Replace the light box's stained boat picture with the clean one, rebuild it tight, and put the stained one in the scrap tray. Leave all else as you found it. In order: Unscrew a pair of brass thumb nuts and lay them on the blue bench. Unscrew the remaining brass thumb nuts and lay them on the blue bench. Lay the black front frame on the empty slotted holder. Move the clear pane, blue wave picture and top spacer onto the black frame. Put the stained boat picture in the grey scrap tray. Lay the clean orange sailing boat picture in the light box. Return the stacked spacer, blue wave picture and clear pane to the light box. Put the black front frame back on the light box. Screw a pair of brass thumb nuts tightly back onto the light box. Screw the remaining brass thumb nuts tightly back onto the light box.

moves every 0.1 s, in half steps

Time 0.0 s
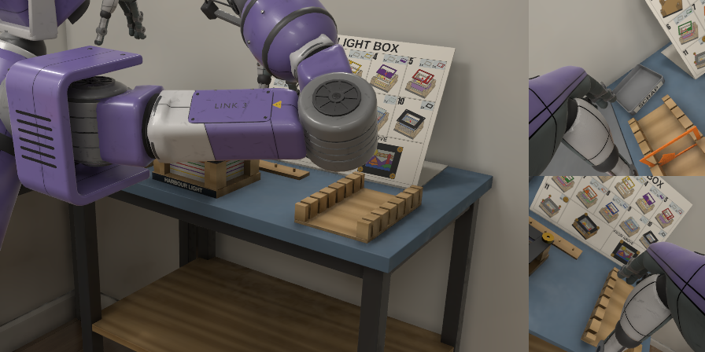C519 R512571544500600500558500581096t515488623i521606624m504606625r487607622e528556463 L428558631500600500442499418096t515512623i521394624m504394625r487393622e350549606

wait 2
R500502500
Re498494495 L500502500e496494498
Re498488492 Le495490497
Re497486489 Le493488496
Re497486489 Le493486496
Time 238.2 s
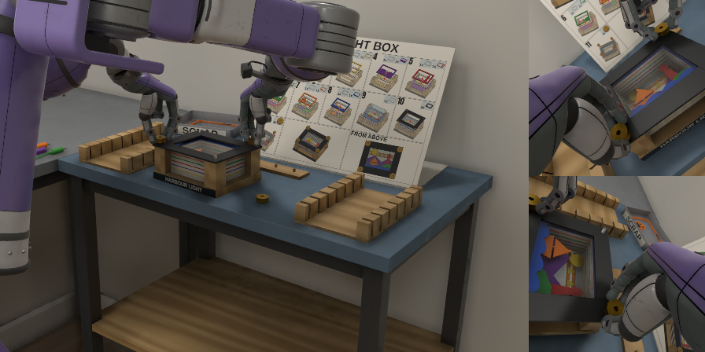C519 R500601595500600499459501591018t516531624i523563625m506564625r490540564e525536503 L453601594501600500430501429018t514469624i524436625m506436625r490459564e364574564

R500500500501564498500t500510497i500496499m500496499r500500497e507510486 L499500502501566503500m500504499r500500497
R500500500501576498500t501510497e498528490 L500500500500576500500t501492498
R502500501501586498500r500500497 L500500500498584499500t500491498i499506499r500500497
R501500503501592498500m500495498r500501497 L500500500500590500500r500500497e502466530
R501500503500602500500 L500502500500600500500
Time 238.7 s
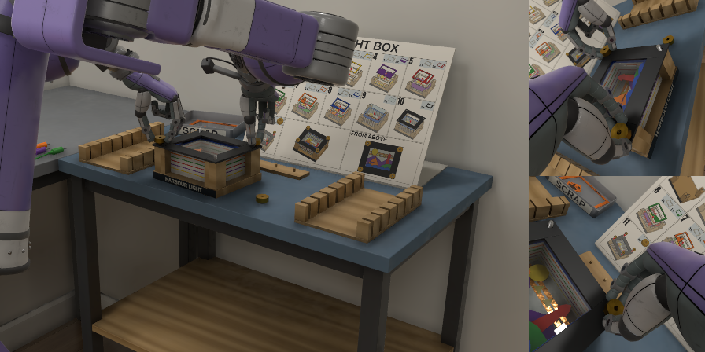C519 R500601595500600499527501596017t515532624i524562625m506564625r490541559e524541503 L453601594500600501400500491017t516468624i524436625m506436625r490459559e360564572

R502500501500610500500r500501497 L500502500499610502500r500499497
R502500501501618498500e430518565 L500502500499618502500
R502500501499622497500t501509498r500501498 L501502498500622500500
R501498498499594497500t500505499i500498499m500498499r500501500 L501500498500594500500t500496499i500502499m500502499r500500501
R499498497499552497500t500501500i500501500m500501500r500500501 L501500498500552500500t501500500i500499500m500500501r500501501
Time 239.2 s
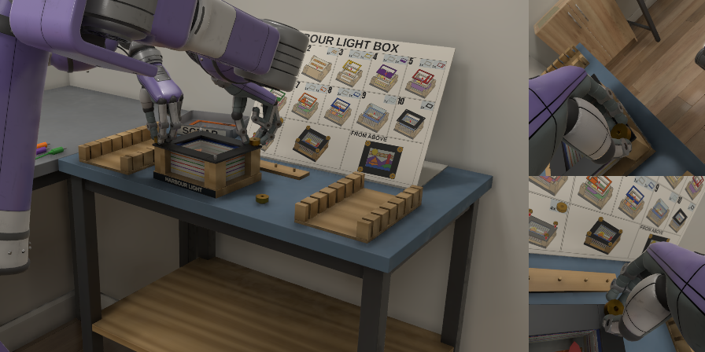C519 R500601596499600500595501530017t515531624i524562625m506564625r490542556e506546518 L453601595500600500438500578017t516469624i524437625m506437625r490458557e377559581

R501500498501490498500t500499500i500501500m500501500r500499502 L501500498500490500500t500501500m500499500
R501500498500426500500t500498500i500502500m500502500e564490457 L499502497500426500500t500501500i500498500m500498500
R501500498499388502500t500498500i500503500m500502500 L498502499500388500500t500501500i500497500m500497500
R499500497499378502500t500501499i500501500m500501500e582478430 L500498500501380498500t500499500i500499500m500499500
R499500497500382500500t500500499i500501500 L502496501501384498500t500501500i500498500m500498500e434518463
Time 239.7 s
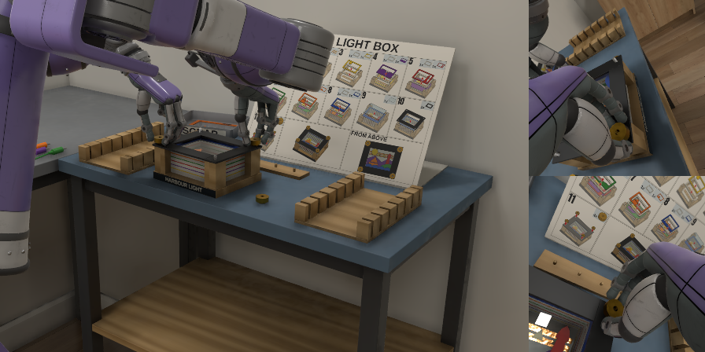C519 R500601595500600499561501579023t516529624i524565625m507567625r490541558e518543508 L453601594499600500404499528023t516471624i524434625m506434625r490459557e364562576

R499498497502392501500t500499500i500501500r500499504 L503496499499394497500i500499500
R498500499501400503500t499498501i500499501m500498501r500499508e535466473 L501500498499404497500t499497500i500503500m500503500r500500509
R500498500501408503500t499497501i499497501m500496501 L500498500502412496500i500505500m500505500
R502498501501422503500m500501500 L502498501501422498500r500500507
R502498501501426503500t500503499i499500499m500499499 L500498500500426500500t500498499i500500499m500501499
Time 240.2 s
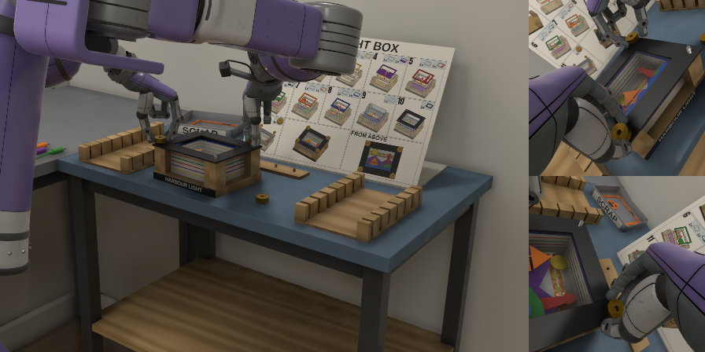C519 R500601595501600499480502598024t515526624i524564626m507566626r490540566e526537502 L453601594500600500416500446019t514470625i524436626m506435626r490460566e360569568

R499498502502446501500t500508498i500498498m500497498r500500499e493502510 L500500500500446500500t501493498i499501499m500502498r500500499
R499498502502472501500t501512497i500496498m500494498r500500497 L500500500501472498500t502489497i499503499m500504498r500500497
R499498502500514500500t501509498 L500500500502514501500i499505499
R500500500500550500500m500497499r500500497e507502488 L500500500502552501500t502489497m500504499r500500497
R498500499500570500500t501509498r500500497 L500500500500572500500i499506499r500500497
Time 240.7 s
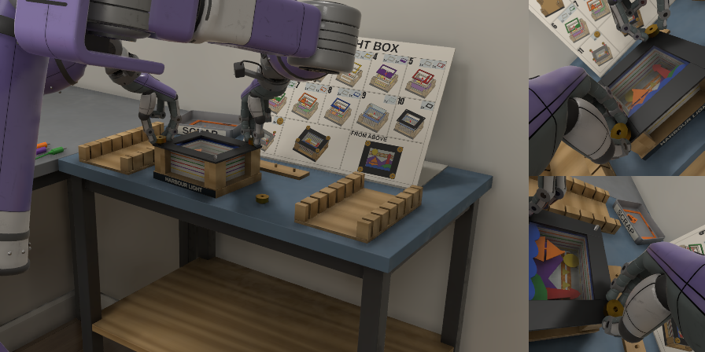C519 R500601595500600499472501596018t515530624i524562624m507564624r490540563e526537503 L453601594500600501420500439017t515468624i524436625m506436625r490460563e361571567

R500500500500582500500t501509498m499496499 L500500500500580500500m500504499
R500500500501588498500t501509498r500500497 L500500500500588500500r500500497
R500500500501594498500i499497499m499494498r500501497 L500500500499592502500r500500497e514472530
R502500501501604498500i499496499m500494498 L500502500499602502500
R502500501501612498500r500501497 L500502500500610500500r500499498
